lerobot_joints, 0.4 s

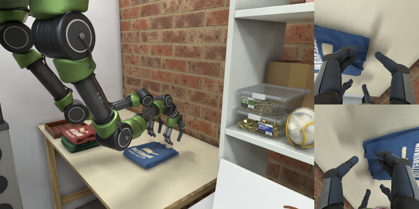R joints -15 21 83 -17 -63 -153, 658 -96 78, 6 3 -100, -98 17 -5, 38, tips 0 -28 146, 12 27 147, -12 27 147. L joints -19 24 78 -18 -63 -150, 662 48 79, 5 -4 -100, 99 13 4, 38, tips 0 28 145, 12 -27 146, -12 -27 147. Torso joints 653. Base. Camera -179 -847 587, 66 70 -27, 72 -69 0
{"right_j1.pos": -14.8, "right_j2.pos": 20.7, "right_j3.pos": 82.6, "right_j4.pos": -16.5, "right_j5.pos": -63.3, "right_j6.pos": -152.7, "right_grip.pos": 30, "right_thumb_x.pos": 0.0, "right_thumb_y.pos": -28.1, "right_thumb_z.pos": 145.6, "right_index_x.pos": 11.5, "right_index_y.pos": 26.7, "right_index_z.pos": 146.8, "right_middle_x.pos": -11.5, "right_middle_y.pos": 27.0, "right_middle_z.pos": 146.8, "left_j1.pos": -19.1, "left_j2.pos": 23.6, "left_j3.pos": 78.3, "left_j4.pos": -17.5, "left_j5.pos": -62.8, "left_j6.pos": -150.0, "left_grip.pos": 30, "left_thumb_x.pos": 0.0, "left_thumb_y.pos": 28.3, "left_thumb_z.pos": 145.4, "left_index_x.pos": 11.5, "left_index_y.pos": -27.2, "left_index_z.pos": 146.5, "left_middle_x.pos": -11.5, "left_middle_y.pos": -27.0, "left_middle_z.pos": 146.5, "t1.pos": 652.8, "forward.pos": 0.0, "left.pos": 0.0, "turn_left.pos": 0.0}

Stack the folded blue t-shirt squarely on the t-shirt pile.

{"right_j1.pos": -14.4, "right_j2.pos": 23.0, "right_j3.pos": 77.4, "right_j4.pos": -15.3, "right_j5.pos": -67.9, "right_j6.pos": -153.7, "right_grip.pos": 30, "right_thumb_x.pos": 0.0, "right_thumb_y.pos": -27.7, "right_thumb_z.pos": 145.6, "right_index_x.pos": 11.5, "right_index_y.pos": 26.7, "right_index_z.pos": 146.8, "right_middle_x.pos": -11.5, "right_middle_y.pos": 27.1, "right_middle_z.pos": 146.8, "left_j1.pos": -19.3, "left_j2.pos": 25.6, "left_j3.pos": 73.4, "left_j4.pos": -17.7, "left_j5.pos": -67.2, "left_j6.pos": -150.4, "left_grip.pos": 30, "left_thumb_x.pos": 0.0, "left_thumb_y.pos": 28.4, "left_thumb_z.pos": 145.4, "left_index_x.pos": 11.5, "left_index_y.pos": -27.2, "left_index_z.pos": 146.4, "left_middle_x.pos": -11.5, "left_middle_y.pos": -27.4, "left_middle_z.pos": 146.5, "t1.pos": 652.8, "forward.pos": 0.0, "left.pos": 0.0, "turn_left.pos": 0.0}
